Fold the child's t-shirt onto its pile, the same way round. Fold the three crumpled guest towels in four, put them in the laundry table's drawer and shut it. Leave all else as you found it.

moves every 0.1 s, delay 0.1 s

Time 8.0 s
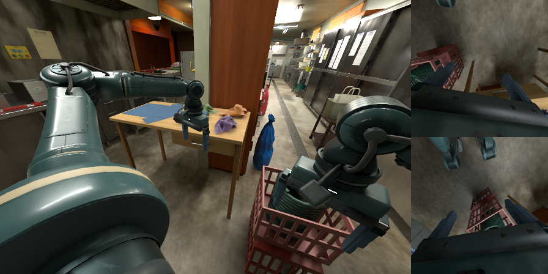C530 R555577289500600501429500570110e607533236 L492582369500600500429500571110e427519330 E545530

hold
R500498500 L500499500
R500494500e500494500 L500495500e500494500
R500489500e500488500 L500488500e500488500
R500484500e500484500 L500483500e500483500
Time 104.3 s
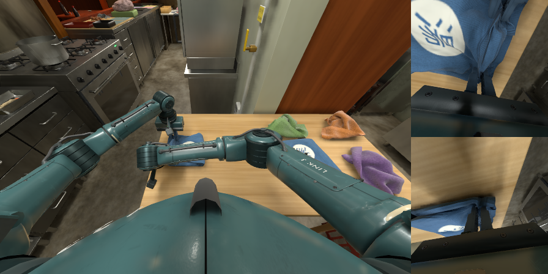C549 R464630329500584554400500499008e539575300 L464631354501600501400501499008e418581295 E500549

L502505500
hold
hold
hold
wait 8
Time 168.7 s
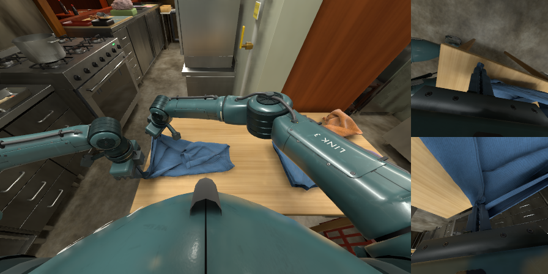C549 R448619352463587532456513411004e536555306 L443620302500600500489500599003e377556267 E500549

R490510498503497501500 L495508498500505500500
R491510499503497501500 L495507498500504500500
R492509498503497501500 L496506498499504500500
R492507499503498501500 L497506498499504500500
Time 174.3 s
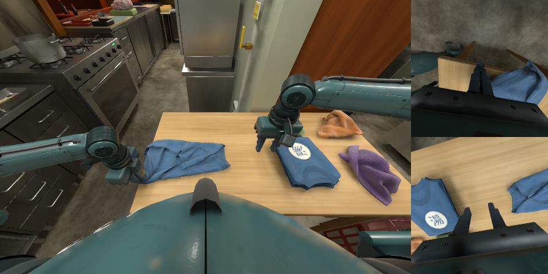C549 R554600318500600500400500500040e620537282 L439625301500600500500500600003e376556264 E500549

R500500500
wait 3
R500500501
R501499501
hold
hold
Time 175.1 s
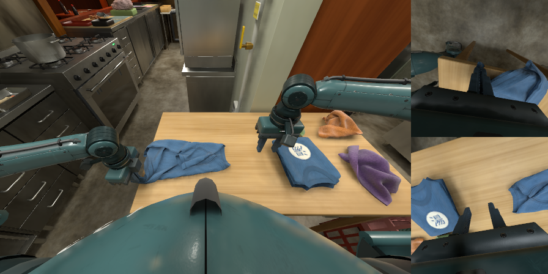C549 R555600318500600500400500500040e620537282 L439625301500600500500500600003e376556264 E500549

hold
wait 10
R492501502501500500500
R485502505502500500500
R480502506503500500500
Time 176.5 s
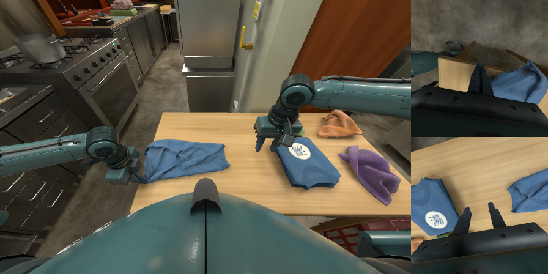C549 R551601319500600501400500500040e618537285 L439625301500600500500500600003e376556264 E500549

R478503507504500500500e484496516
R476505507504500500500
R474506508505500500500
R473508508505500500500
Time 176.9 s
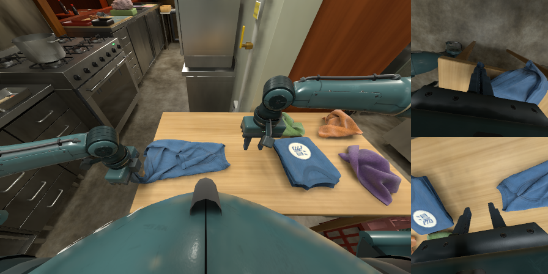C549 R541602322500600507400500500040e610536292 L439625301500600500500500600003e376556264 E500549

R472509508505500500500
R472511508505500500500
R473512507505500500500
R474513506505500500500
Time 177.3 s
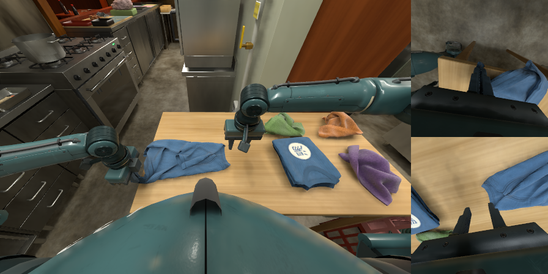C549 R528607325500599515400500500040e600539300 L439625301500600500500500600003e376556264 E500549

R474514505505500500500
R475514505504500500500e477505512
R476514505503500500500
R479516504
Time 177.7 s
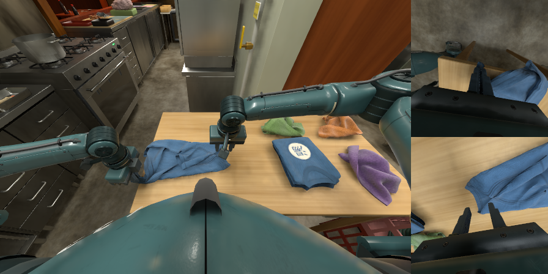C549 R517614328501598520400501500040e589542305 L439625301500600500500500600003e376556264 E500549

R481518504
R483518503
R485517503
R487516502
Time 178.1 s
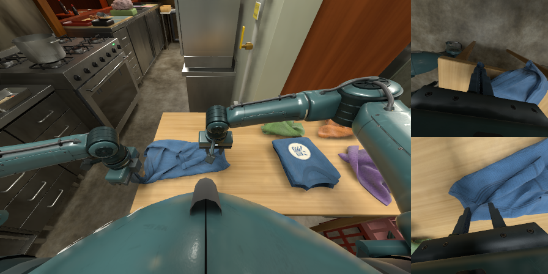C549 R509622329501598521400501500040e580548308 L439625301500600500500500600003e376556264 E500549

R489513501
R494508500
hold
hold
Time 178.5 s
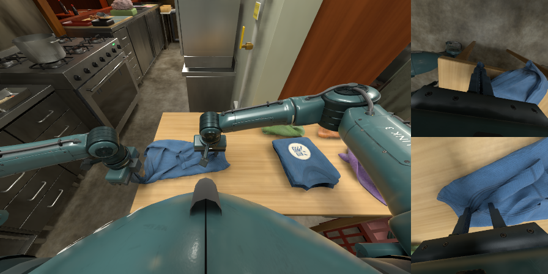C549 R506625329501598521400501500040e577550308 L439625301500600500500500600003e376556264 E500549

hold
R500500500
R500501501
R500503501
R500503500
R500503500
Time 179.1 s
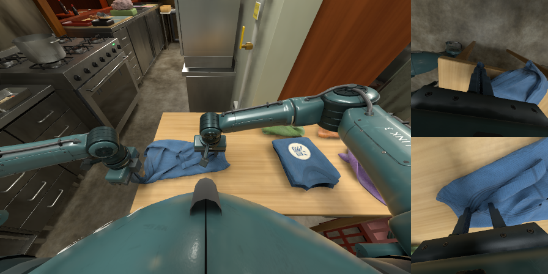C549 R506626330501598521400501500040e577551308 L439625301500600500500500600003e376556264 E500549

R500503501
hold
R500502500
R500503500
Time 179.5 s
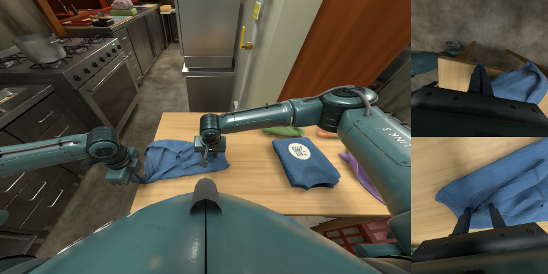C549 R506627330501598521400501500040e577551308 L439625301500600500500500600003e376556264 E500549

R500503501
R500502501
R500502500
R500502500
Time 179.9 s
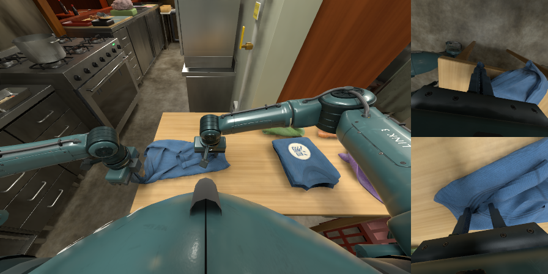C549 R506628330501598521400501500040e577552308 L439625301500600500500500600003e376556264 E500549

hold
R500502501
hold
R500502500
R500503500500500500500
hold
R501502500
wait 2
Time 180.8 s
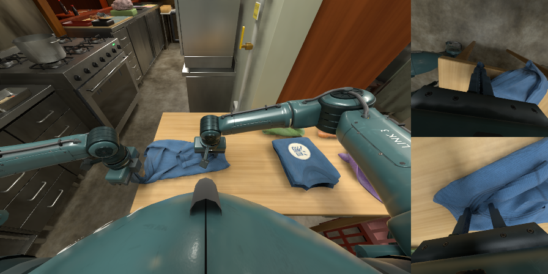C549 R506629330500598521400500500040e577552308 L439625301500600500500500600003e376556264 E500549

R500503501500500500496
hold
hold
hold
R501503500500500499496
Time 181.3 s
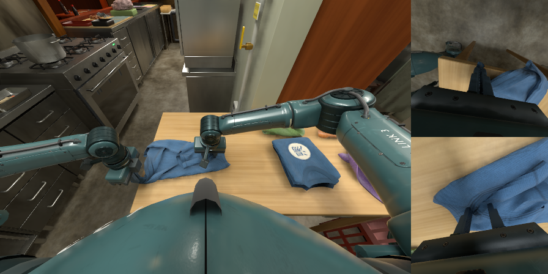C549 R506629330499598521400500500036e577552308 L439625301500600500500500600003e376556264 E500549

hold
hold
hold
R502503500500500499496
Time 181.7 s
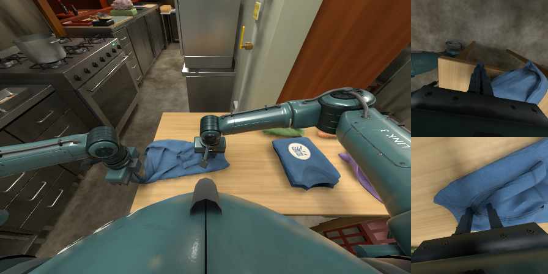C549 R506629330500598521400500500032e577552308 L439625301500600500500500600003e376556264 E500549

hold
hold
hold
R501503500499501500496
hold
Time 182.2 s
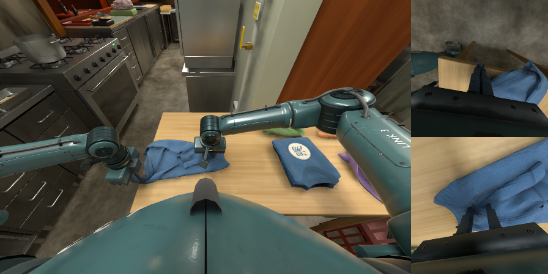C549 R506629330499598521400499500025e577552308 L439625301500600500500500600003e376556264 E500549

R502503500500500499497
hold
hold
hold
R501503500500500499497
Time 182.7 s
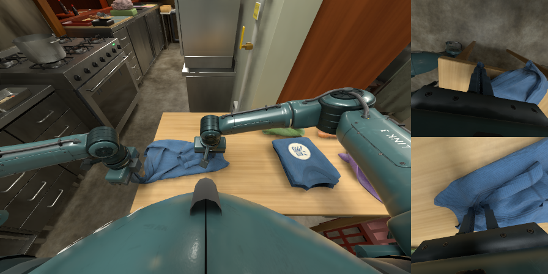C549 R506629330500598521400500500022e577552308 L439625301500600500500500600003e376556264 E500549

R501503500500500499496
R502503500500500499497
hold
R501503500499500500497
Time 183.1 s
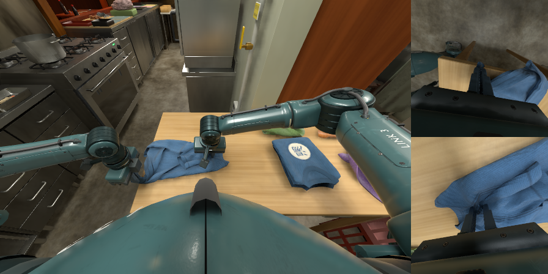C549 R506629330500598521400500500017e577552308 L439625301500600500500500600003e376556264 E500549

R501503500
R501503500500500499497
hold
R501503500500500499494
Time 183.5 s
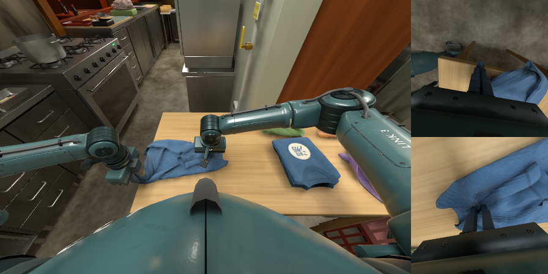C549 R506629330500598521400500499012e577552308 L439625301500600500500500600003e376556264 E500549

R501504500500500500494
hold
R501503499
hold
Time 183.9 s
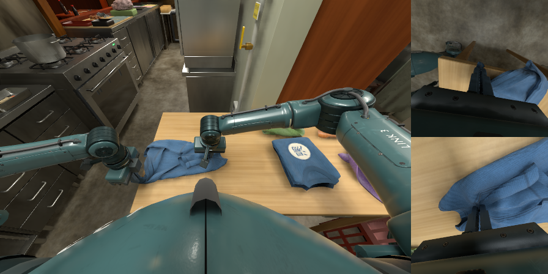C549 R506629330500598521400500499006e577553308 L439625301500600500500500600003e376556264 E500549

R501503500499501499490
hold
R501503499500500500500
hold
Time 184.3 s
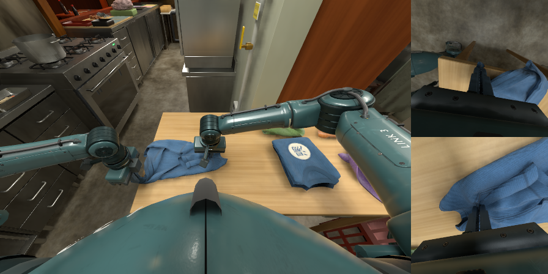C549 R506629330500598521400500500004e577552308 L439625301500600500500500600003e376556264 E500549

R501504500
hold
R501503499
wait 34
L497496503
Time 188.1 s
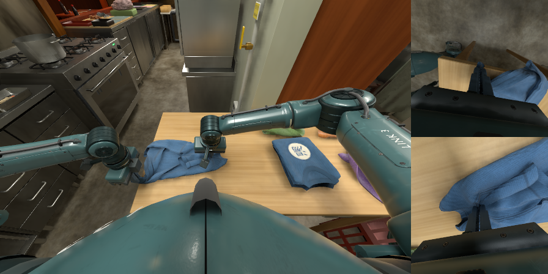C549 R506629330500598521400500500004e577553308 L439625301500600500500500600003e376556264 E500549

R500503500 L494491506
R500502500 L491488509
L490489511
R500502499 L490491513
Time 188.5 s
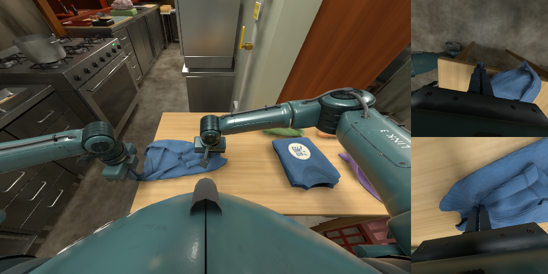C549 R506629331500598521400500500004e577553308 L436621304500600500500500600003e375554263 E500549

R500501499 L489492514500500500500
L489495515
R499500500 L489499516
L490502517
